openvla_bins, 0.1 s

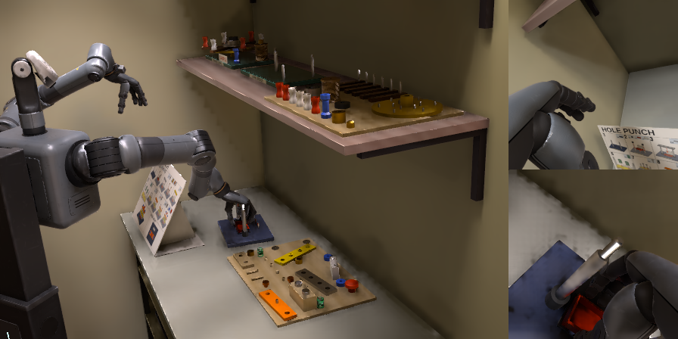R -53 189 2247, 7 95 32, 97 -13 19, 40, tips 16 20 124, 26 77 125, 6 77 125, -14 43 56. L -436 -226 2152, 7 94 33, -49 32 -81, 96, tips 17 13 122, 29 -106 123, 6 -107 125, -18 -107 121. Base. Camera 1779, -7 -94 -33

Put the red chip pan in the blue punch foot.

127 123 126 128 128 128 122 128 127 128 128 128 128 128 128 128 128 127 129 128 128 128 128 128 128 255 128 128 128 128 128 128 128 128 128 128 128 128 128 128 128
